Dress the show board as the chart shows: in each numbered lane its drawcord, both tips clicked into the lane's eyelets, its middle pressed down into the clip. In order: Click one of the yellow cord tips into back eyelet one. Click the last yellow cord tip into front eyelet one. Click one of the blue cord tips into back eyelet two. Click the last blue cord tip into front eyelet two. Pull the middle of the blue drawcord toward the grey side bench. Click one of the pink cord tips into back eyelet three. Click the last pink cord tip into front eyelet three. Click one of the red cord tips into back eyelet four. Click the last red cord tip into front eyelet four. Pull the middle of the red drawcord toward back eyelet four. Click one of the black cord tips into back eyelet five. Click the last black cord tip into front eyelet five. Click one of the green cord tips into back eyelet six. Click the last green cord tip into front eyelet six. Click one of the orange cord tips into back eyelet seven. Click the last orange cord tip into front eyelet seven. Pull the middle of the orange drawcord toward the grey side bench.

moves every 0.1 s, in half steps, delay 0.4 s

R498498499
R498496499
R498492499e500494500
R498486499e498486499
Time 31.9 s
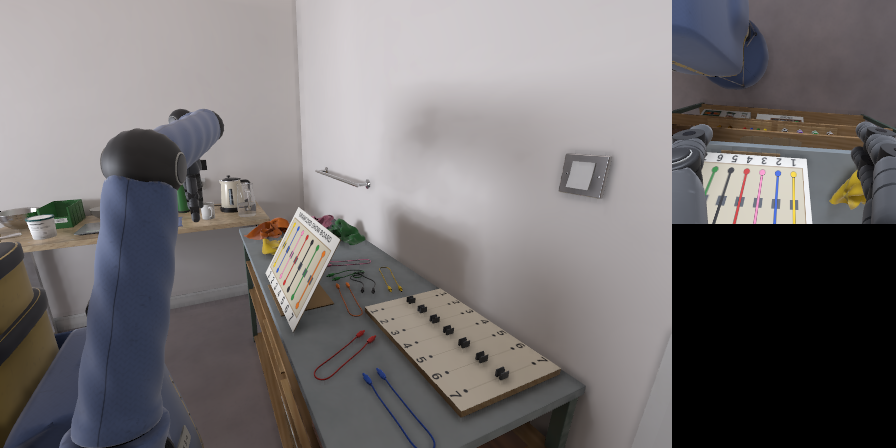C517 R386564491500600499461501592152t500408677i515590678m485590678e419516377

R496478498e498478499
R498472499e500472500
R499464497e500466500
R499460497e502460501
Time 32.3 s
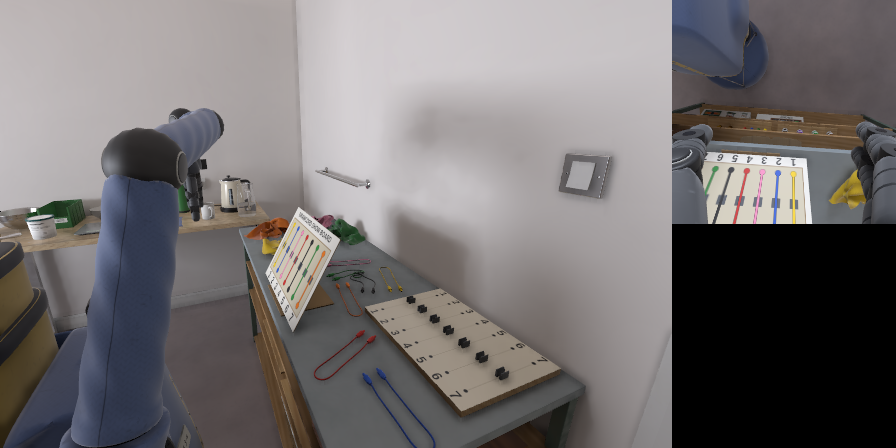C517 R386563491500600499461501592152t500408677i515590678m485590678e419516377

R498454499e504458502
R498448499e507458504
R498444499e510458503
R498448499e505458503
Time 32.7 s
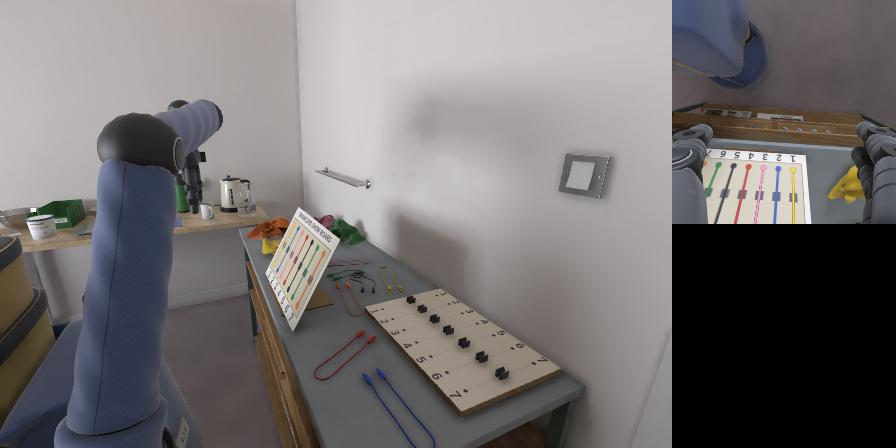C517 R386557491500600499461501592152t500408677i515590678m485590678e419510377

R496454498e500458500
R496458498e498458499
R498458499e500458500
R498456499e502458501
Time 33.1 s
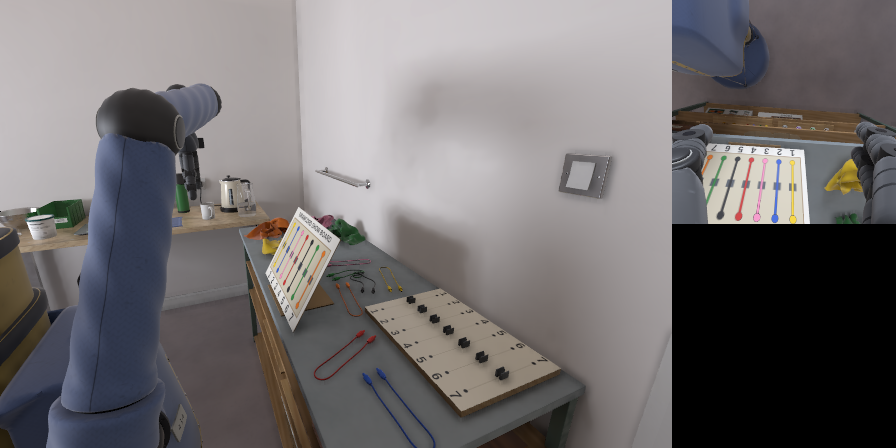C517 R386546491500600499461501592152t500408677i515590678m485590678e420501377

R498454499e502458501
R498456499e500458500
R498460499e500458500
R498458499e502458501
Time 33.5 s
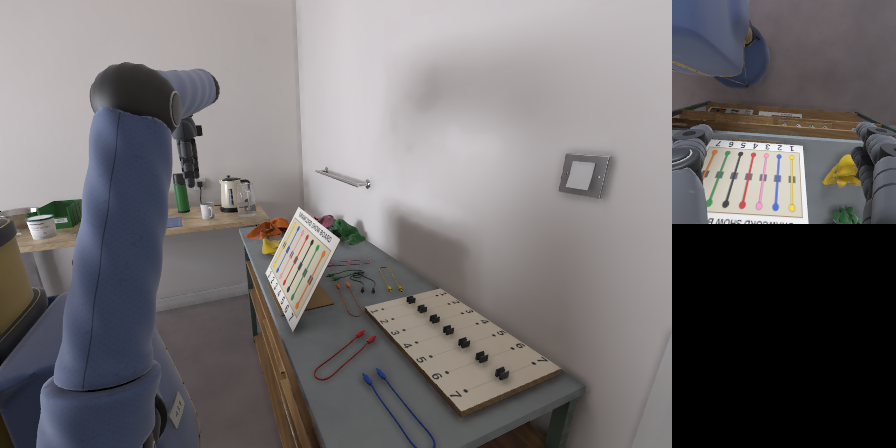C517 R386537491500600499461501592152t500408677i515590678m485590678e420492377

R498456499e502458501
R497456496e500458500
R497458496e498458499
R498454499e502458501
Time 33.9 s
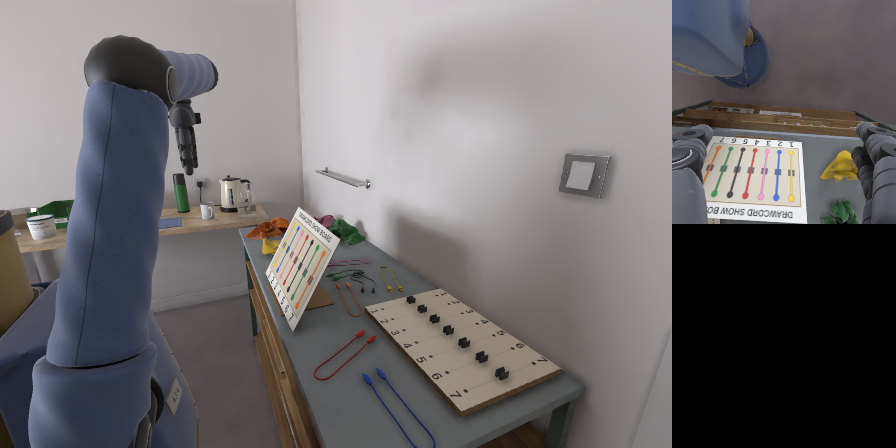C517 R386528491500600499461501592152t500408677i515590678m485590678e420483377

R498454499e504458502
R498456499e502458501
R496458498e500458500
R496458498e500458500
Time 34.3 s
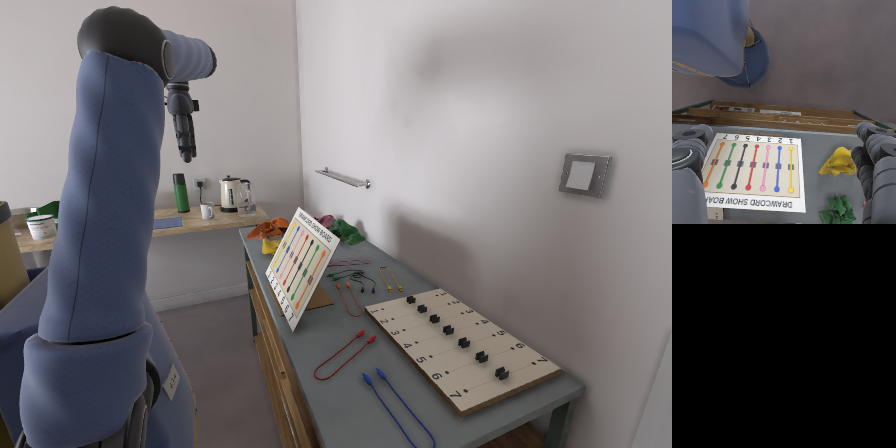C517 R386519491500600499461501592152t500408677i515590678m485590678e420474377

R498454499e502458501
R498454499e502458501
R498458499e500458500
R496460498e498458499
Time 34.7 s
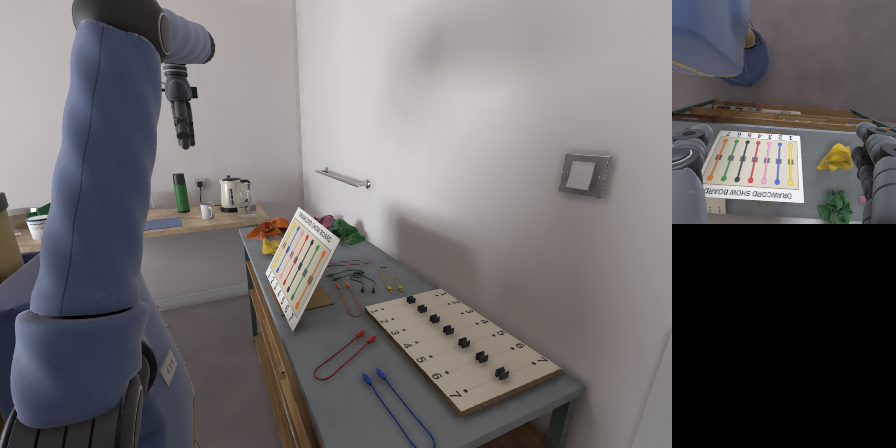C517 R386510491500600499461501592152t500408677i515590678m485590678e420466377

R496456498e502458501
R498456499e502458501
R499456497e502458501
R499456497e502458501
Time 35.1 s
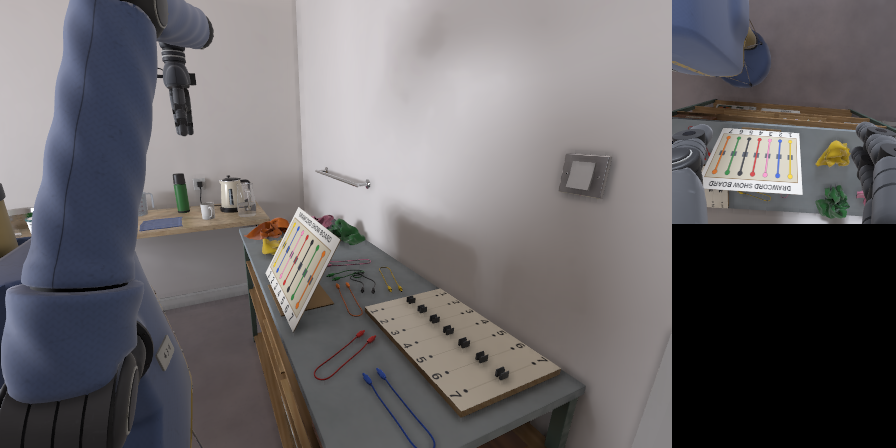C517 R386502491500600499461501592152t500408677i515590678m485590678e420457377

R498454499e502458501
R498456499e502458501
R496458498e500458500
R496456498e500458500
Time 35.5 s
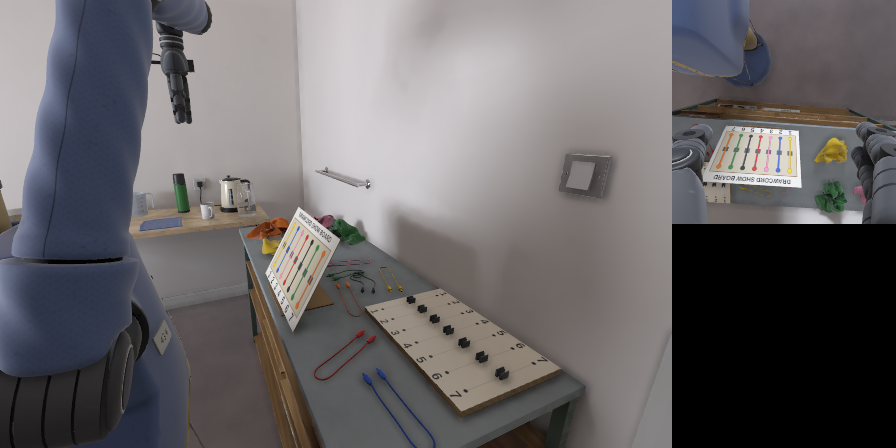C517 R386493491500600499461501592152t500408677i515590678m485590678e420448377

R496456498e500458500
R498456499e502458501
R498456499e502458501
R498456499e500458500
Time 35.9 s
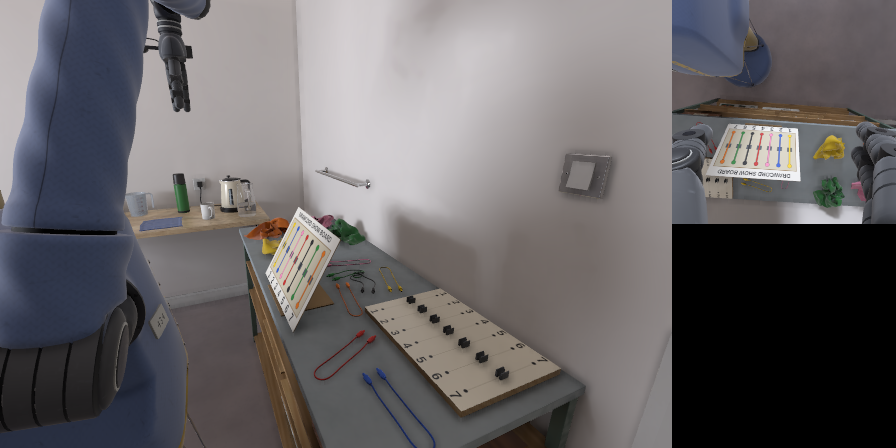C517 R386484491500600499461501592152t500408677i515590678m485590678e420439377

R496456498e500458500
R497458496e500458500
R497462496e496458500
R498470499e492456498
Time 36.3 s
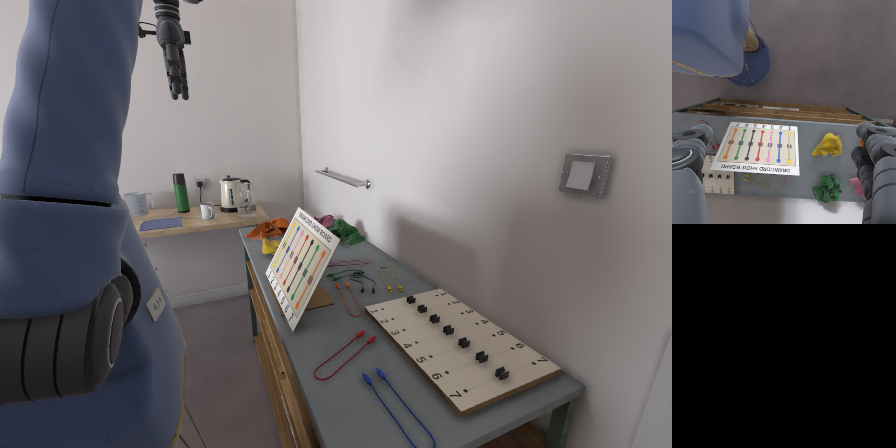C517 R386475492500600499461501592152t500408677i515590678m485590678e420430377

R498476499e494468499
R496484498e500482500
R496490498e504494502
hold
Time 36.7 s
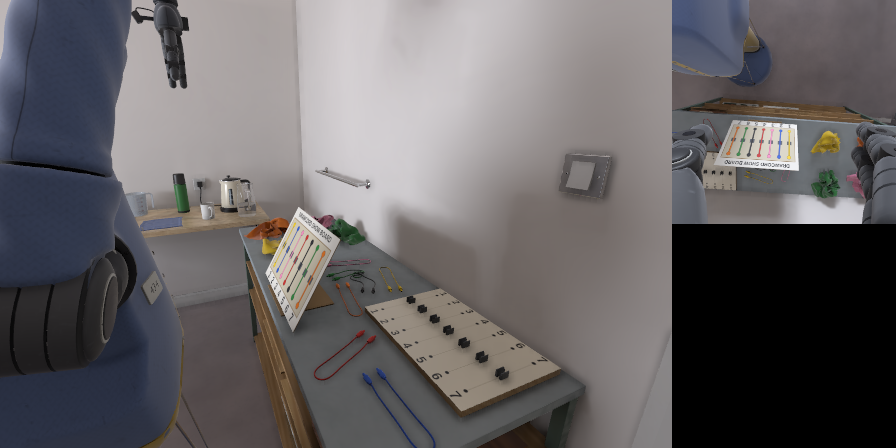C517 R386467491500600499461501592152t500408677i515590678m485590678e420421377

hold
hold
hold
B499505497
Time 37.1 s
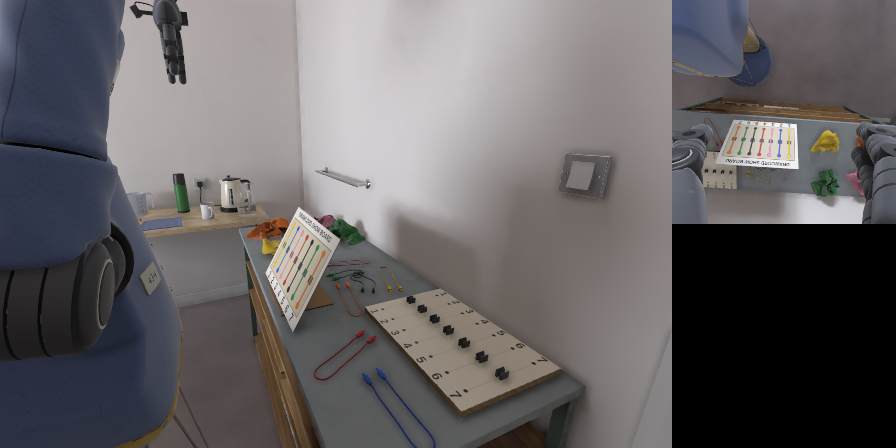C517 R386464491500600499461501592152t500408677i515590678m485590678e419416377

B498515493
B497526488
B495536483
B494546479
B493554475
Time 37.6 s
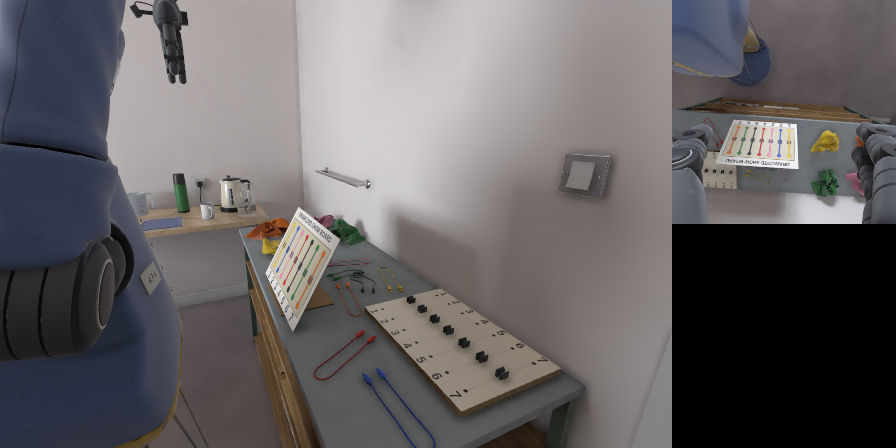C517 R386464491500600499461501592152t500408677i515590678m485590678e418416377

B493559472
B493564470
B492567469
B492567469
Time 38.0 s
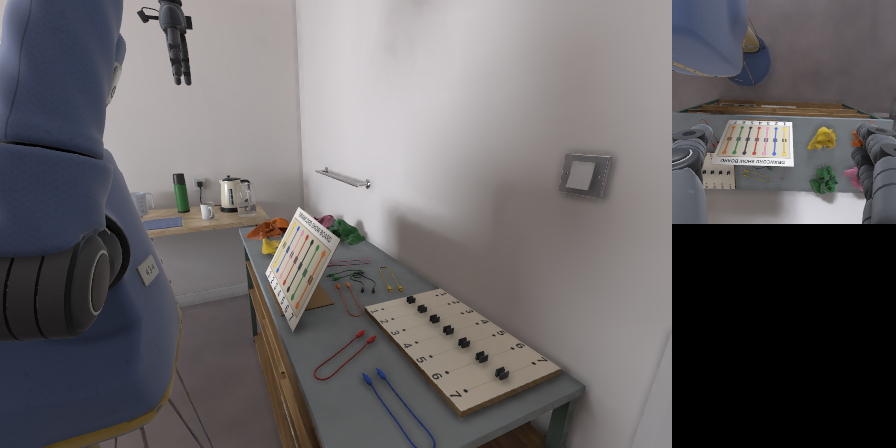C517 R384464504500600500465500594152t500408677i515590678m485590678e411416388

B492566469
B492564471
B493558473
B494551476
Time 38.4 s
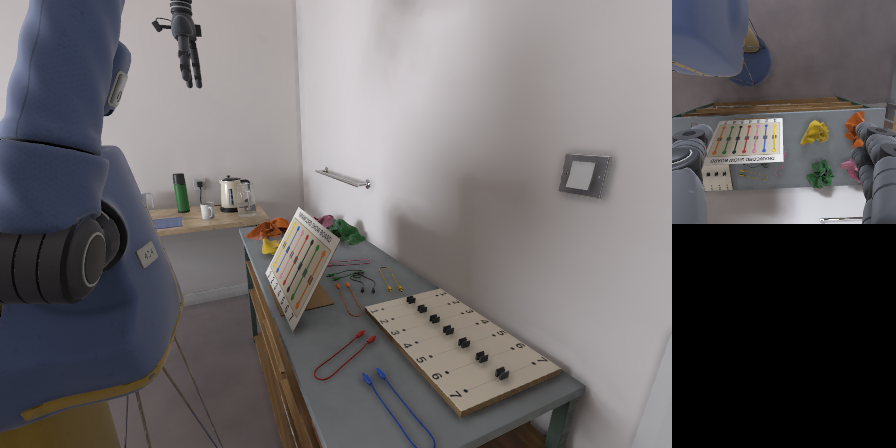C517 R383464525500600500474500596152t500408677i515590678m485590678e400416407

B495543480
B496533485
B497522490
B498511495
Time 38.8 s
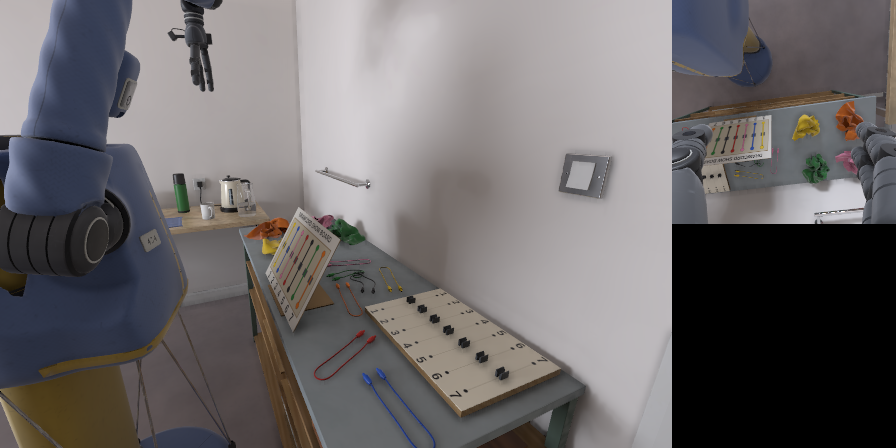C517 R383464548500600499482501598152t500408677i515590678m485590678e390416428

hold
hold
hold
R497500503
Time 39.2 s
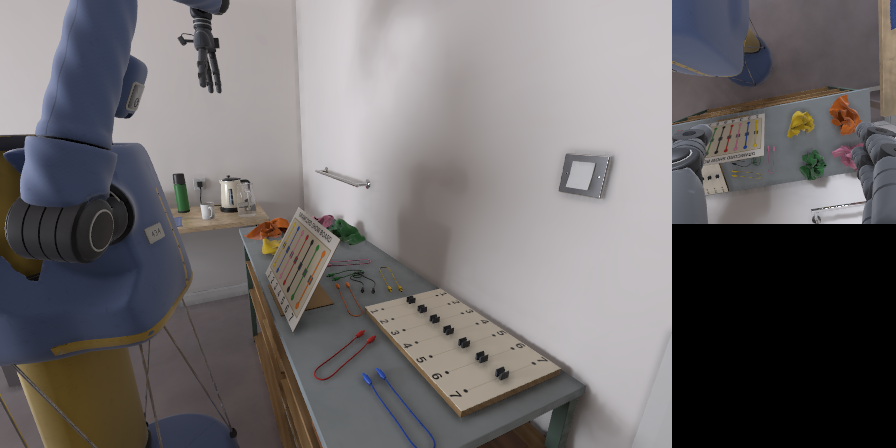C517 R384464560500600499487501599152t500408677i515590678m485590678e386416440

hold
hold
hold
hold
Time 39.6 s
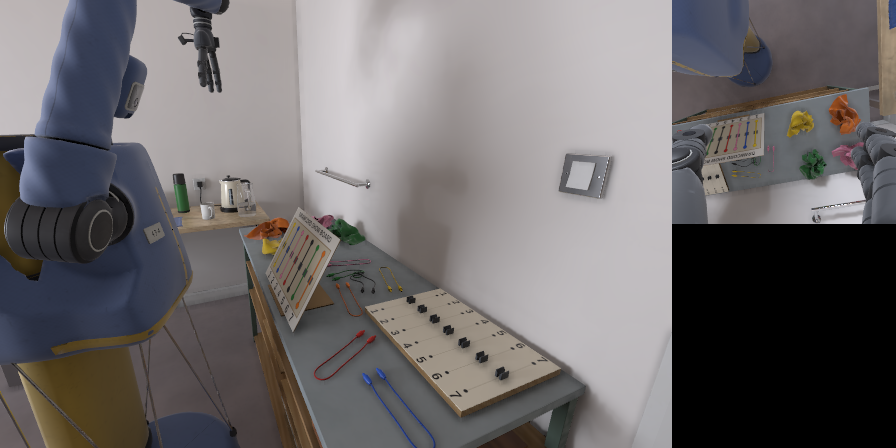C517 R384464560500600499487501599152t500408677i515590678m485590678e385416441

hold
hold
hold
hold
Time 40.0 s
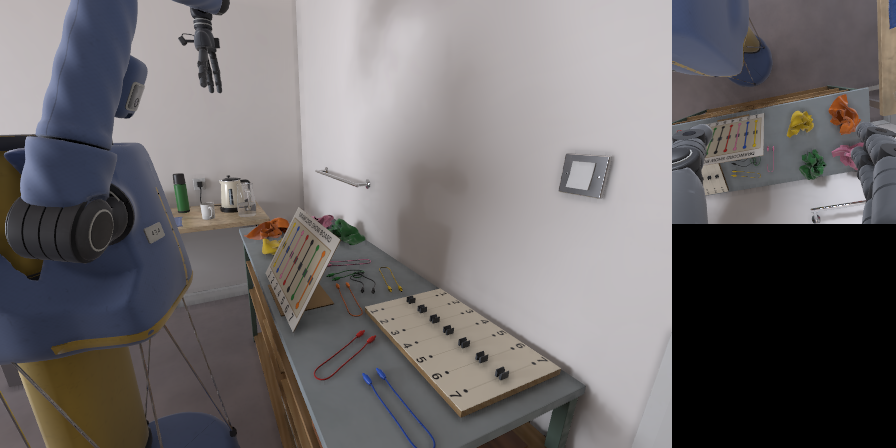C517 R384464560500600499487501599152t500408677i515590678m485590678e385416441

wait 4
R507498504501508506500t500501500i500499500m500499500
R519498507501520513500t500510500i500490500m500490500
R538498511504532519500t500512500i500488500m500488500
R552498514506542526500t500510499i500489499m500489499
R570500519509554531500t500508499i500490499m500490499
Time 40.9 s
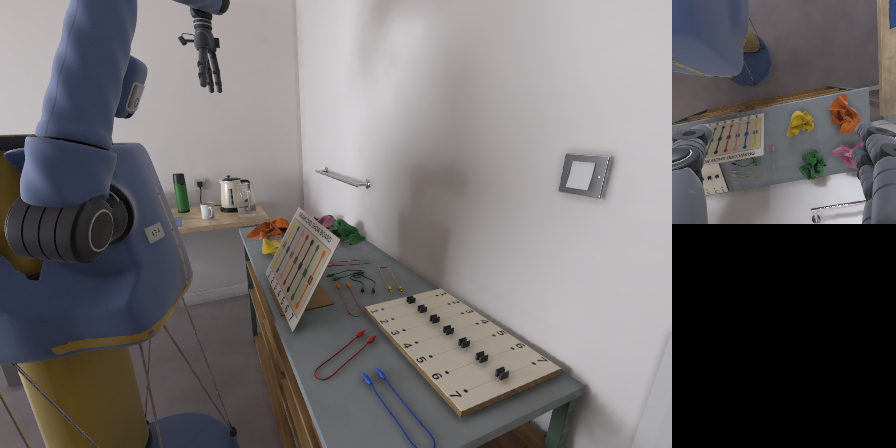C517 R384464560500600499487501599152t500408677i515590678m485590678e385416441

R585502522510562535500t500507500i500489500m500489500
R601506524510568535500t500506500i500488500m500488500
R616514523509568533500t500506500i500488500m500488500
R623520519507566530500t500507500i500488500m500488500
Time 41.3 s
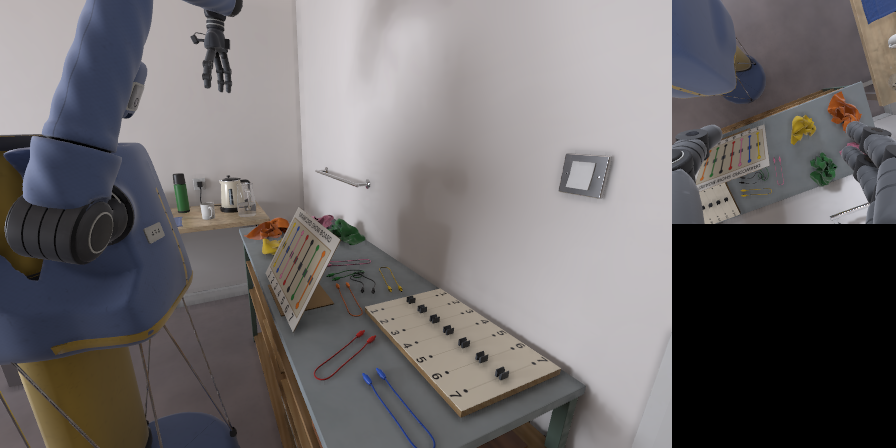C517 R391464563487599503508498600135t500420677i515578678m485578678e398418440

R626528516506564526500t500508500i500488500m500488500
R627534512505560524500t500509500i500488500m500488500
R624538505503556521500t500509500i500488496m500488496
R624546499502554517500t500509500i500488491m500488491
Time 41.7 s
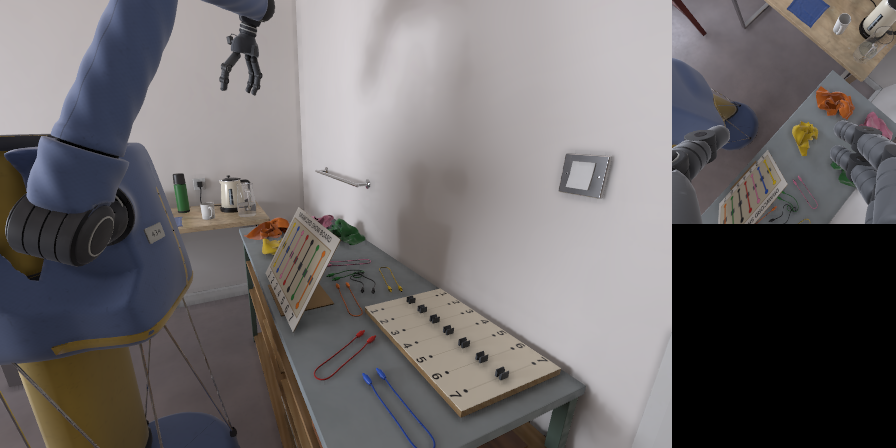C517 R412466568468593519553501585112t500429677i515563678m485563678e414421433

R623550492501552515500t500510500i500487484m500487484
R618554487497550514500t500510500i500488486m500488486
R616558480495548513500t500511494i500489492m500489492
R611564475495546511500t500512488i500490497m500490497
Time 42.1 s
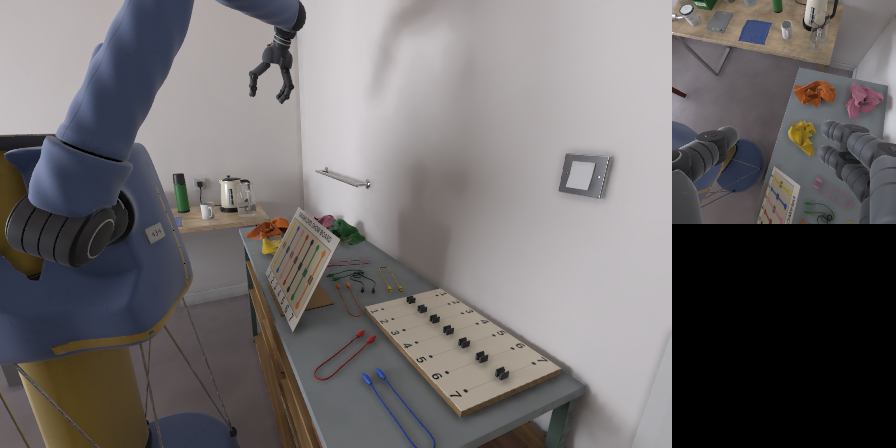C517 R438473571462585536583514555086t500439677i515548677m485548677e426424427

R608568470494546509500t500512484i500494499m500494499
R605568465492544506500t500512488i500495500m500495500
R600570462492542506500t500509493i500495500m500495500e533514475
R595574457490540506500t500507498e540520469
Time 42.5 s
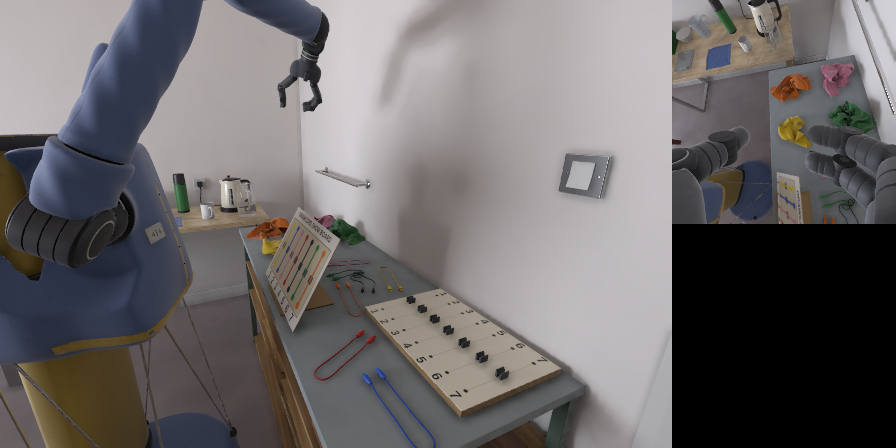C517 R464485569467582547594525522057t500452675i515532661m485532661e432427421

R593580448490540508500t500505500e539520472
R589578445488538505500t500505500e537520474
R582582441486538505500e534520479
R576580440485536505500t500506497i500496498m500496498e534522479
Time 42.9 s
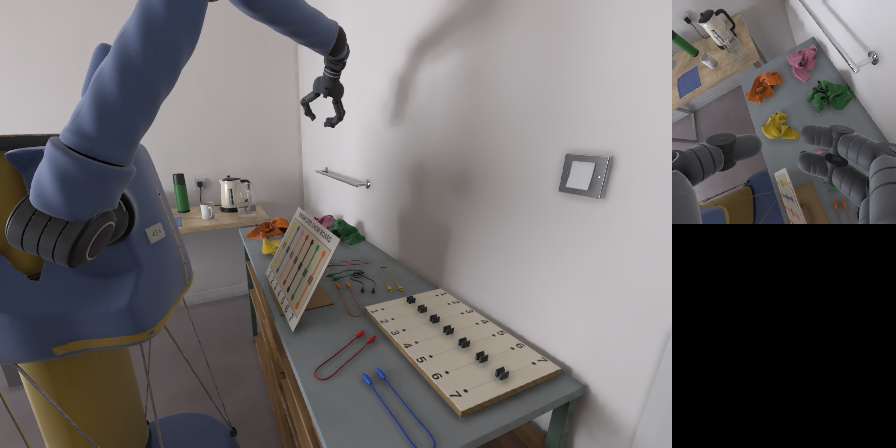C517 R487499563476582552594533491033t500468659i515524660m485524660e438429417

R571584435485534505500t500501500i500499500m500499500e535524482
R568582432485534503500t500504499i500496499m500496499e538526478
R565586427483534502500t500500502i500502501m500502501e533526483
R557584423481532502500e534528486
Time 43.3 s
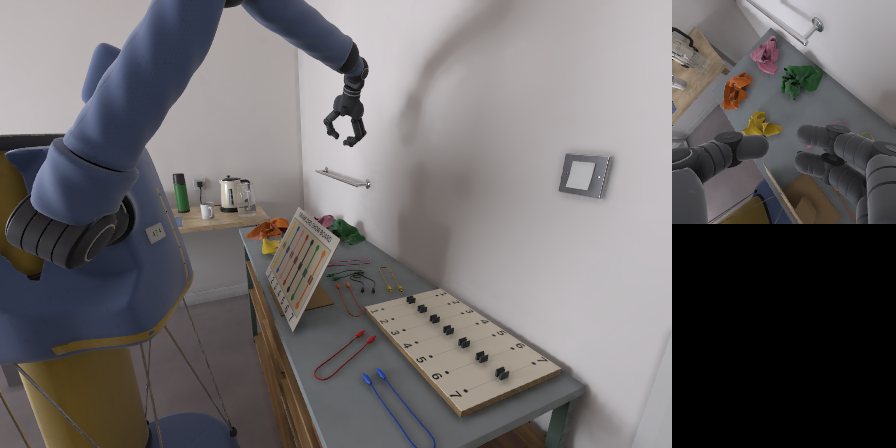C517 R507517551485585551585537463025t500474658i515521660m485521660e447434410

R554584420481530502500e539532483
R547584417481530504500e537532484
R543584414479530503500e539536485
R538580410477528503500e539538485
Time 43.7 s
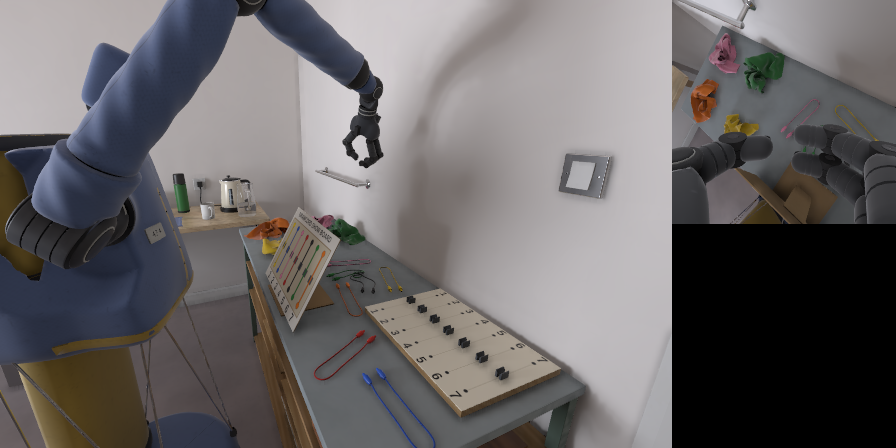C517 R522535536492589544571536440018t500478658i515519659m485519659e455439404

R534582407477526503500e543542484
R529580406477526503500e543546482
R523578403475526500500e543548482
R517576401475524500500e536542488
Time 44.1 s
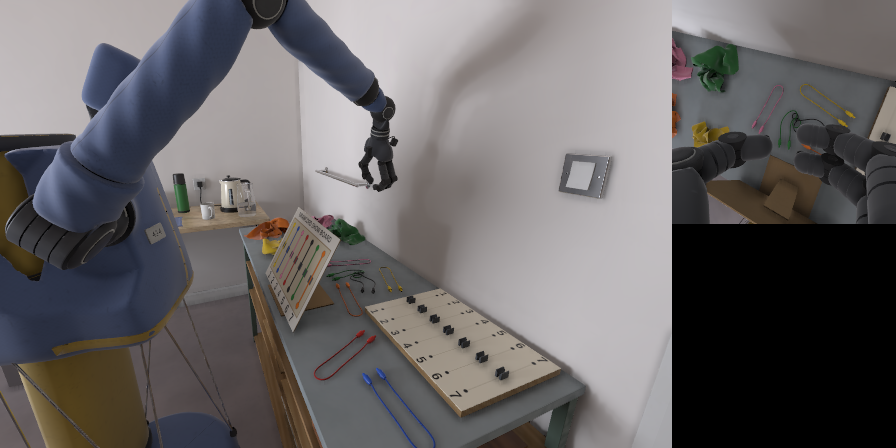C517 R533554518498594534555529422022t500477659i515521660m485521660e463446399

R514570405475522502500e533540491
R510560416477518503500e532540493
R506548432481516502500e527534498
R503534451485512501500e521530499
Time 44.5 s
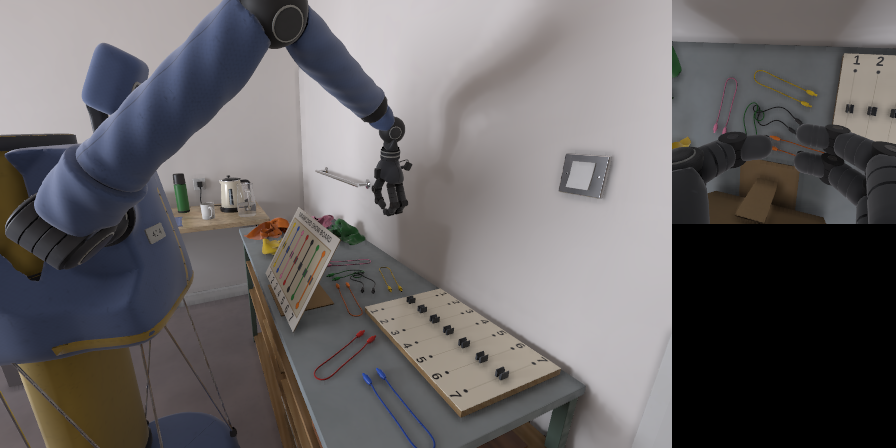C517 R540572498501598519538517409022t500477659i515521660m485521660e471455393

R501520469489506502500e521532499
R499508485494502501500e516524502
hold
hold
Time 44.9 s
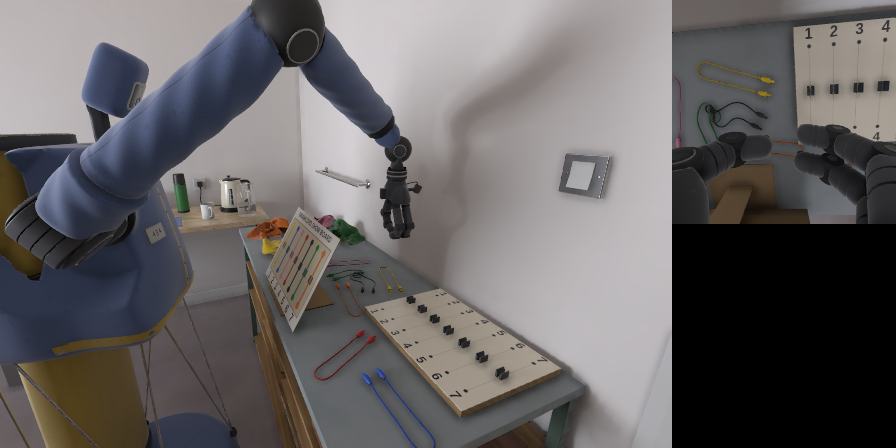C517 R544585479500600505524505403022t500477659i515521660m485521660e478462389

hold
hold
hold
R497496503
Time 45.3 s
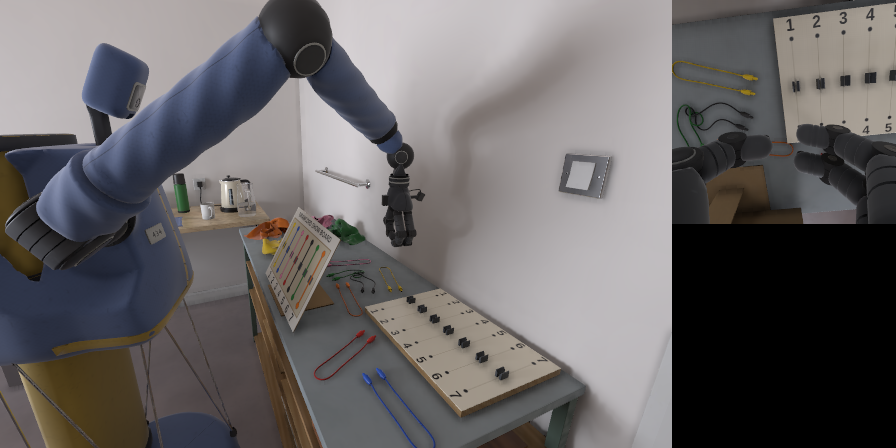C517 R544589474500600500521500402022t500477659i515521660m485521660e480466387

hold
R497494503
hold
hold
R496504507500510500500
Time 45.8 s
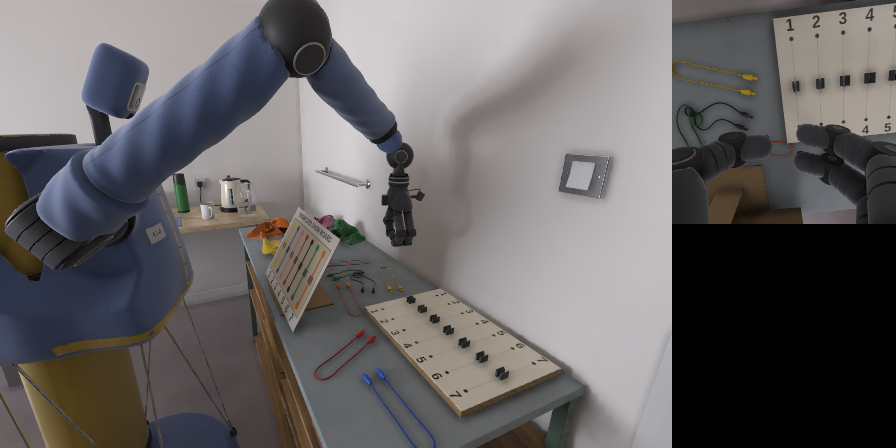C517 R544588474500600500522500402022t500477659i515521660m485521660e480466388

R497508514500520500500
R499516522500532500500
R499520529500542500500
R500526535500552500500
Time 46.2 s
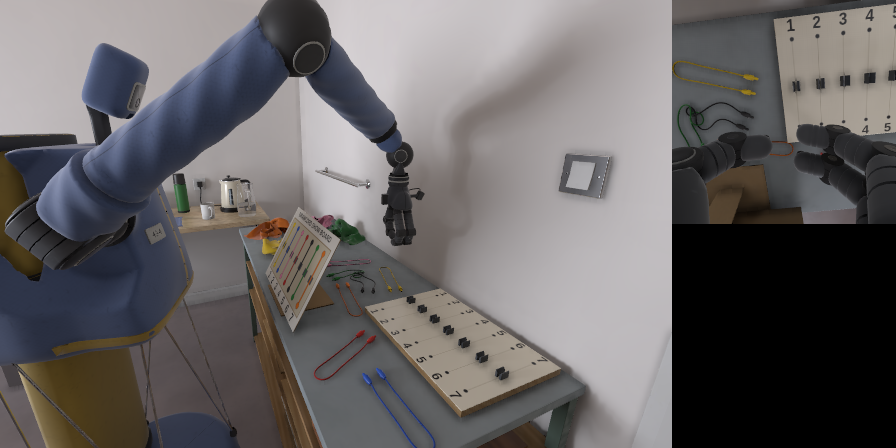C517 R544588475500600500522500402022t500477659i515521660m485521660e480466388

R500530541500558500500
R498532543500562500500
R498532543500564500500
R498532543498564500500
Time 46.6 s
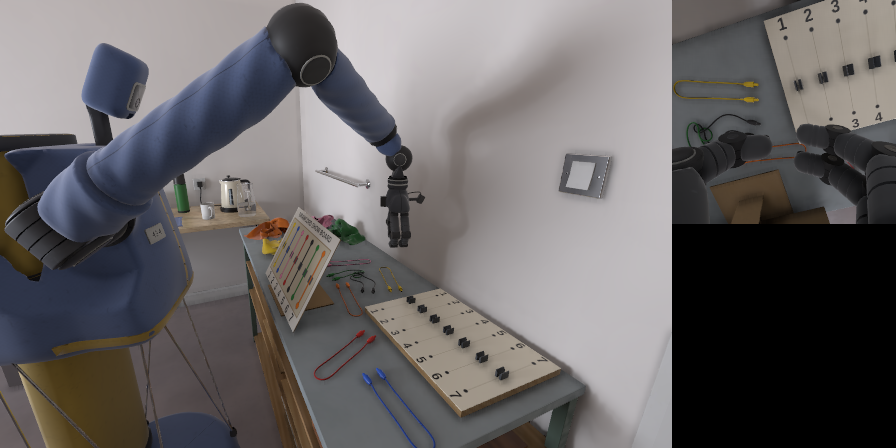C517 R544591479500600500500500400022t500477659i515521660m485521660e483471390

R500534543499564498500
R500532543500564498500
R500532541500564500500
R499532541500564500500e518548537
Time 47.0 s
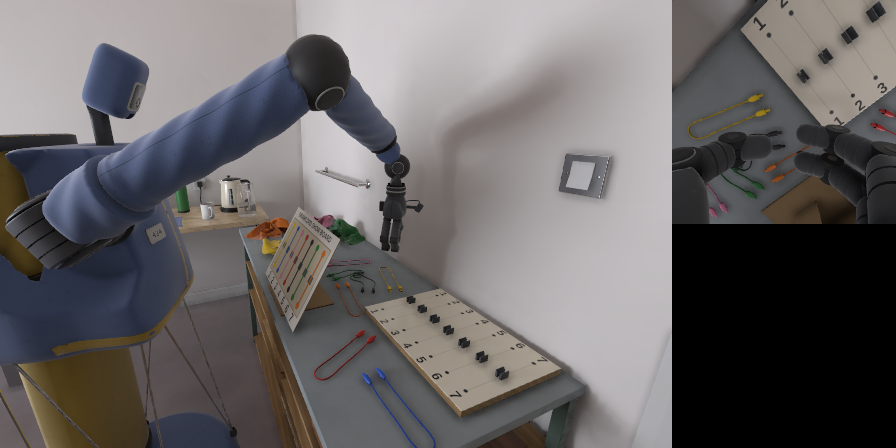C517 R544598487499600500456500410022t500477659i515521660m485521660e489480395

R498532543500562498500e516546537
R499532539500556498500e512538536
R498538533500548500500e505524538
R500550527500538500500e507528532
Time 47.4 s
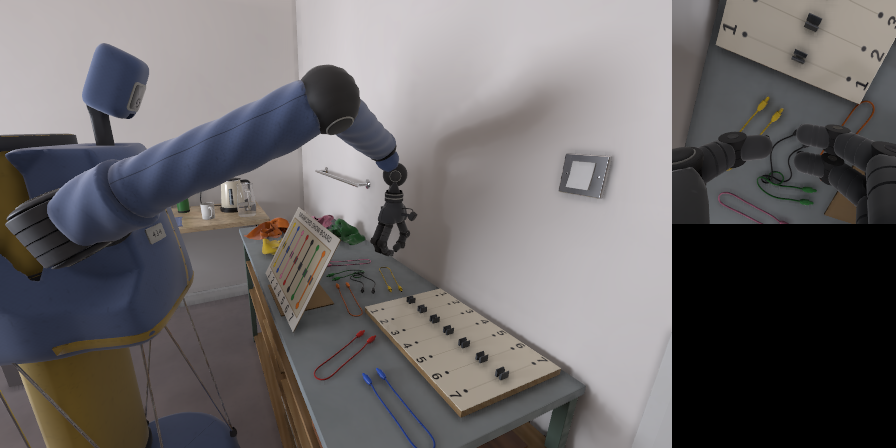C517 R545606496500600500420499440022t500477659i515521660m485521660e493490402

R499562520500528498500
R498556510500516498500
R499538504
R498516501
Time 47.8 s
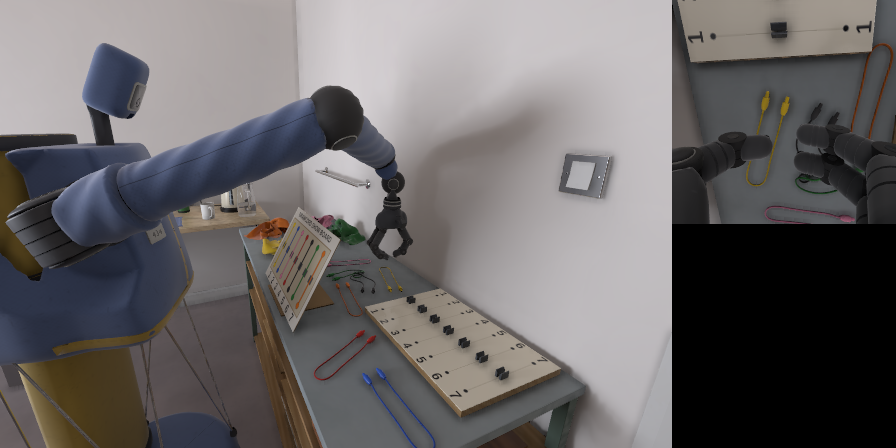C517 R545614504499600500403499477022t500477659i515521660m485521660e495497409

hold
hold
R498498501
R498502501
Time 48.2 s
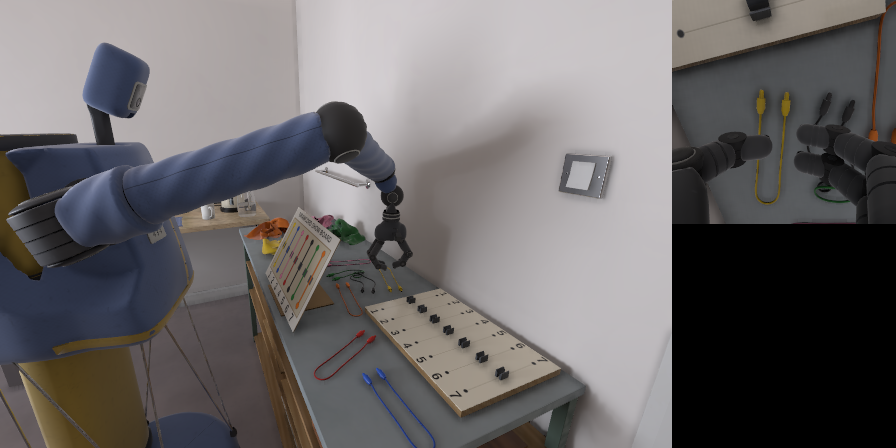C517 R545625506500600500400500491022t500477659i515521660m485521660e497504412

R497512503
R497526503500502500500
R497546505500504500500
R497560505500504500500
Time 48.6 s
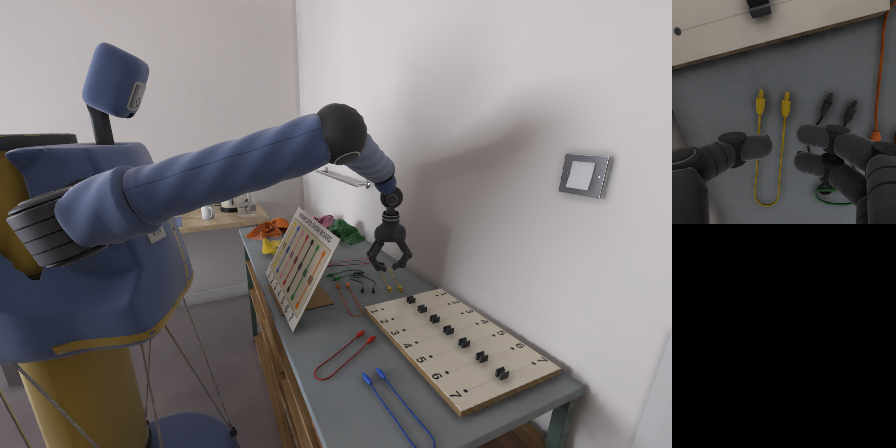C517 R545626506500600500400500490022t500477659i515521660m485521660e498505412

R497558505500504500500
R497548503
R498536501
R497526497
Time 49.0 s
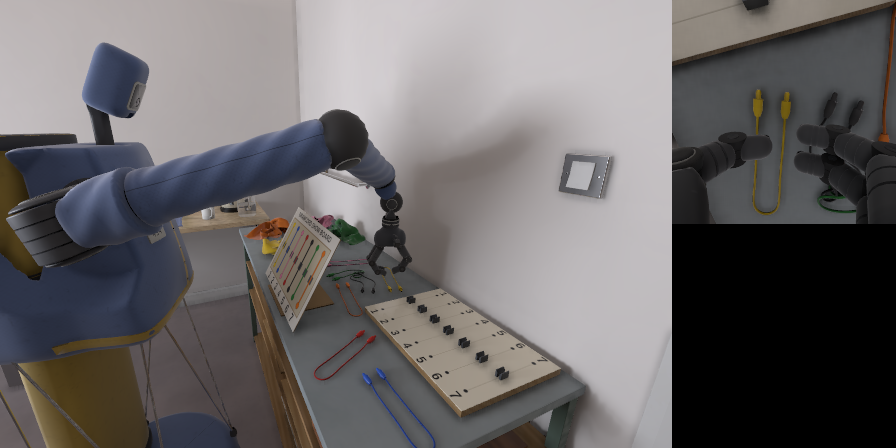C517 R545631507500600500400500492022t500477659i515521660m485521660e499509413

R498514489
R498504483
R499504479e501500488
R501504480
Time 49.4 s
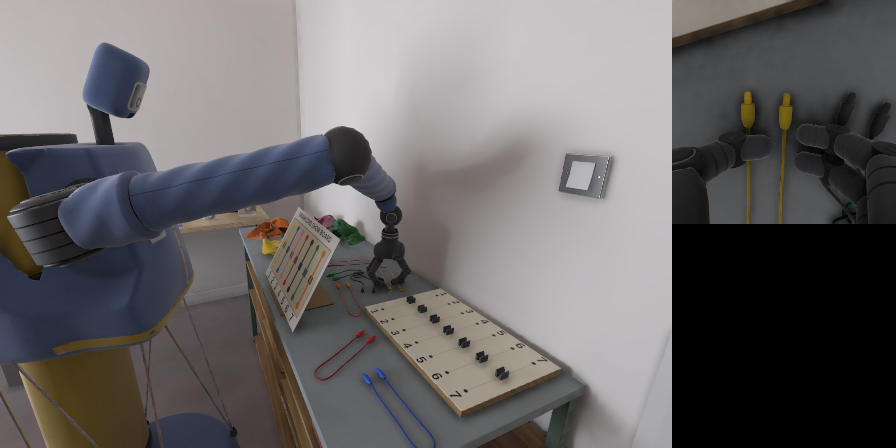C517 R545642507499600500400499494022t500477659i515521660m485521660e500516414

R499504485i500501501m500501501
hold
hold
hold
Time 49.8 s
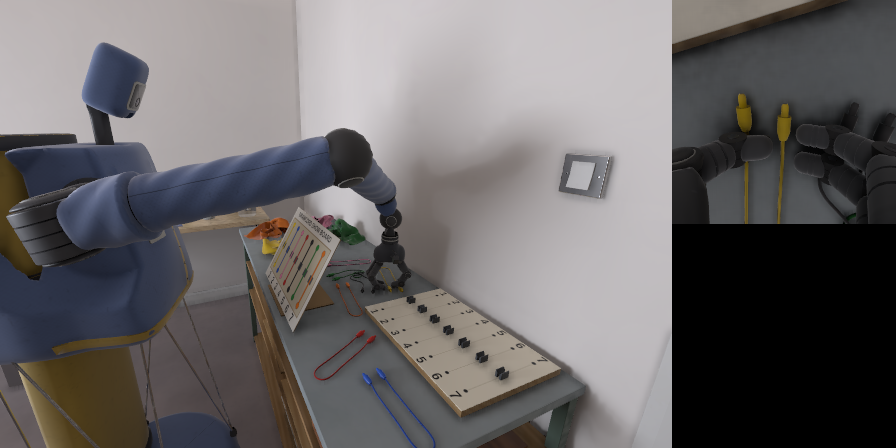C517 R545644505500600500400500493021t500477658i515521659m485521659e501516412

Ri500502501m500502501
Ri500502502m500502502
Rt500504501i500496501m500496501
hold
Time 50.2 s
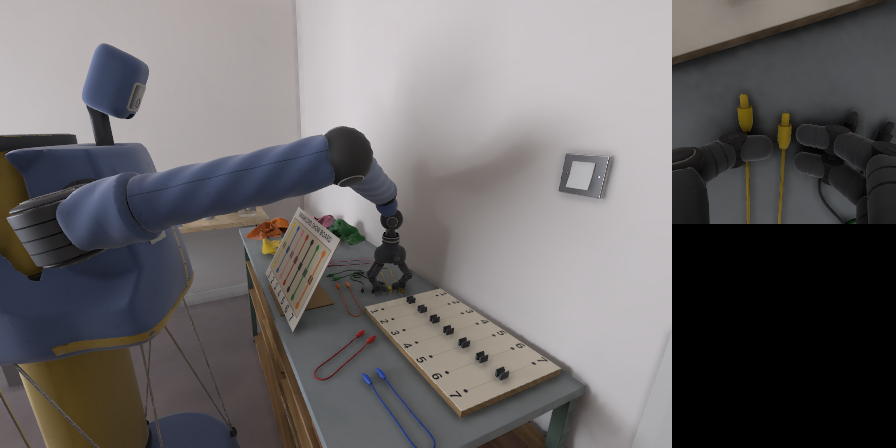C517 R545644503500600500400500493021t500477658i515521659m485521659e501516410

Rt500504500i500495500m500495500
Rt500504500i500495500m500495500
Ri500495500m500495500
Ri500496501m500496501
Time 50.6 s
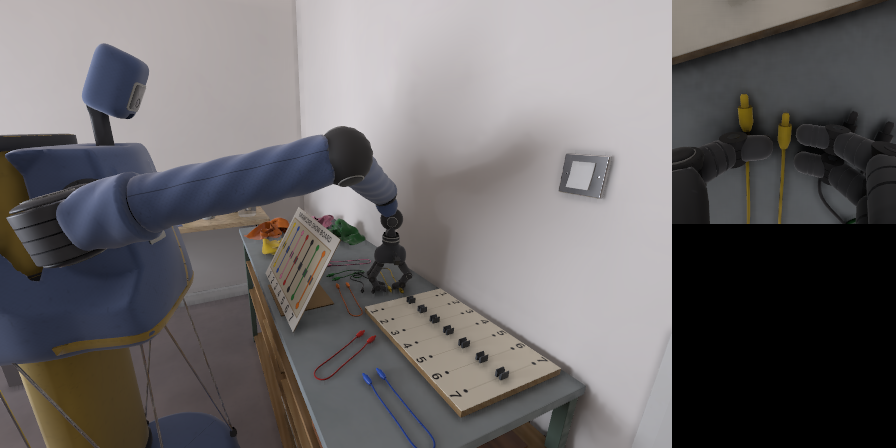C517 R545644503500600500400500493020t500478658i515521660m485521660e501516410

Rt500503501i500496501m500496501
Rt500498500i500501500m500496500
Rt500498500m500495500
Rm500495500
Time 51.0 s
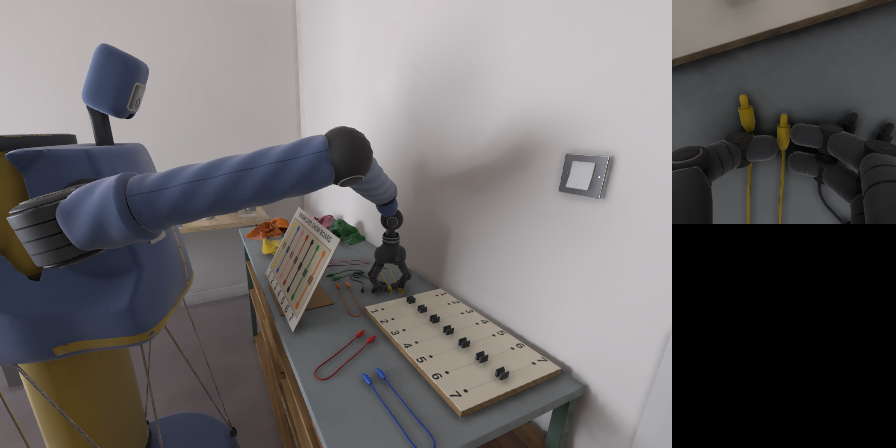C517 R545644503500600500400500494009t500483658i515514659m485514659e501516410

Rm500496501
Ri500501501m500496501
Rm500496501
Rt500502500i500500501m500501500
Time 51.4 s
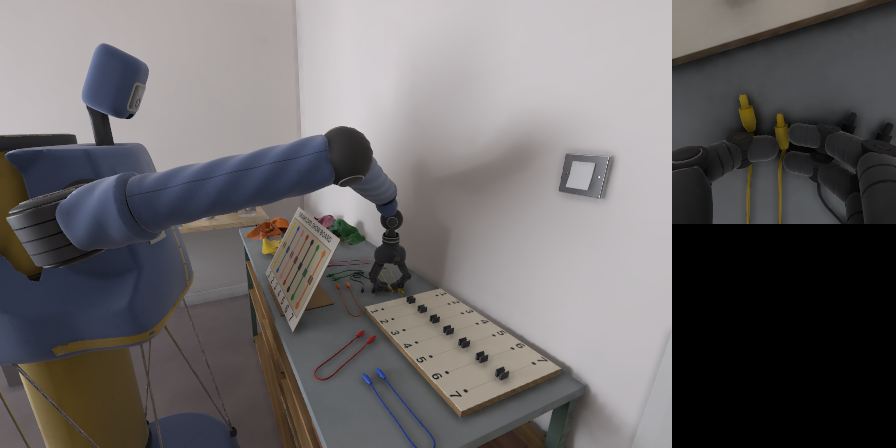C517 R545644503500600500400500493005t500483658i515513659m485510659e501516410

Rt500503500i500499500m500501500
Rm500501500
hold
Rt500502500i500498500
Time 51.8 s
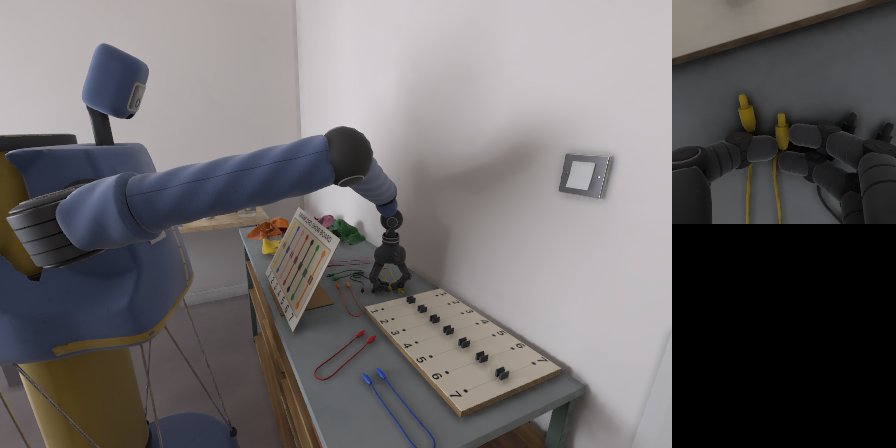C517 R545644503500600500400500493004t500483658i515513659m485504659e501516410

R496498499
R496490499
R498482501
R498474501m500499500
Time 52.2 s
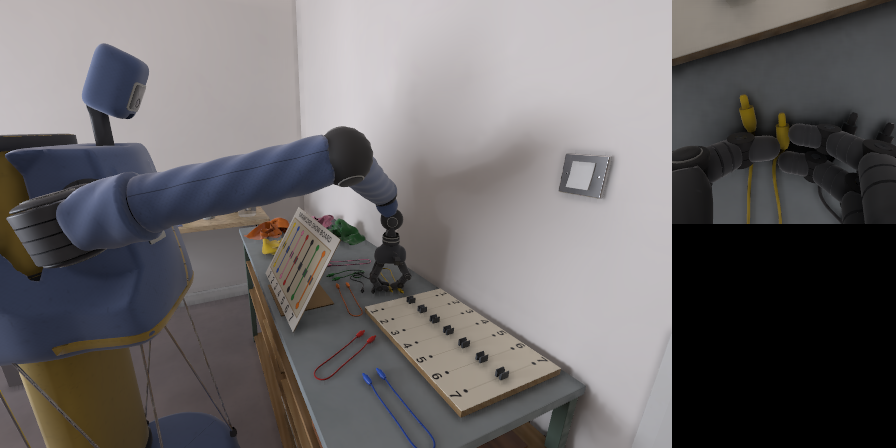C517 R545644503500600500400500494002t500484658i515514659m485505659e501516410

R498468501
R498460501
R498458501
R498464501
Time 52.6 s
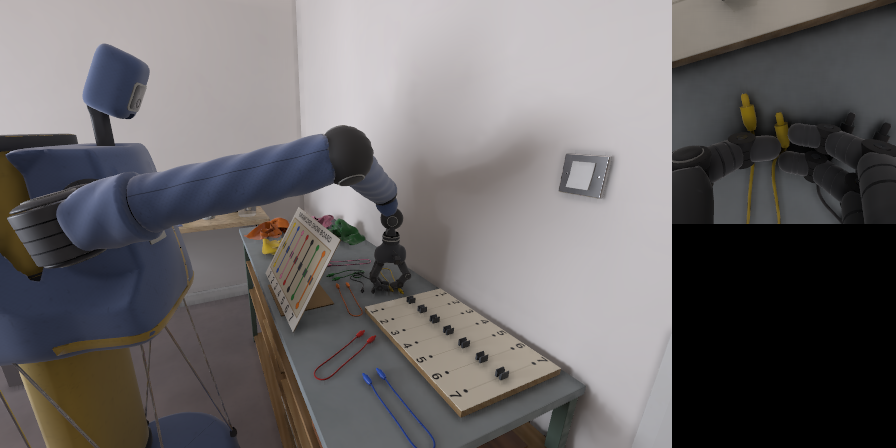C517 R545642503500600500400500493001t500485658i515513660m485505659e500515410

R498476501
hold
hold
hold
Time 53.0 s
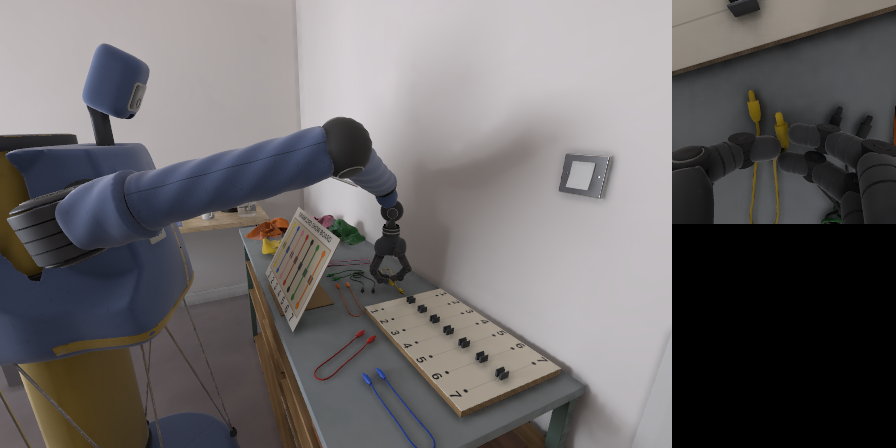C517 R545635503500600500400500493001t500485658i515513660m485505659e500510409

R501472496500494498500
R506442491501486496500
R510408484504482493500
R513390479504480491500e478428462
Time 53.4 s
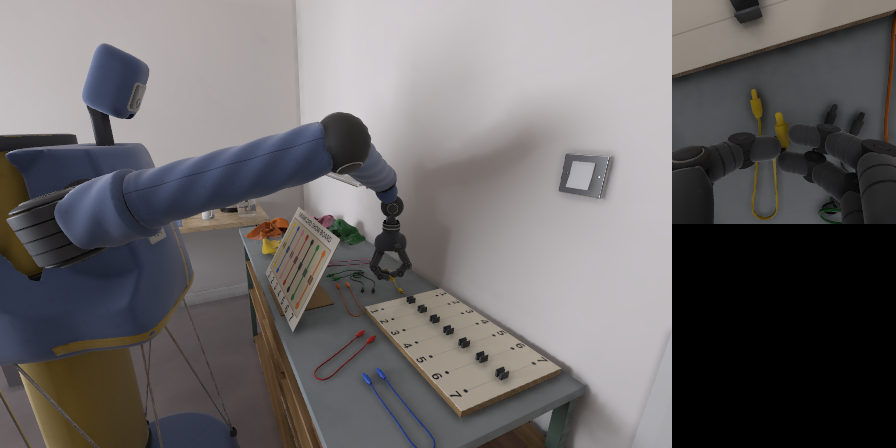C517 R545632503500600500400500493001t500485658i515513660m485505659e499509409

R519372474505478489500e471416456
R521366472503476486500e467418455
R522364470503474486500e466422455
R522362470503474486500e461424458
